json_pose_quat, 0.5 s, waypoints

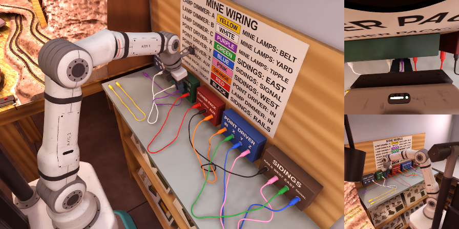R 590 161 90, 23 -1 -97, 0 -100 1, 10. Camera 150 -527 727, 36 62 -69, 86 -52 -2
{"arm": {"position": [0.590, 0.161, 0.090], "rotation": [0.003, 0.993, 0.003, 0.116], "gripper": 0.010}}

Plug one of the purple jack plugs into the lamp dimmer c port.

{"arm": {"position": [0.588, 0.162, 0.089], "rotation": [0.002, 0.992, 0.003, 0.125], "gripper": 0.000}}
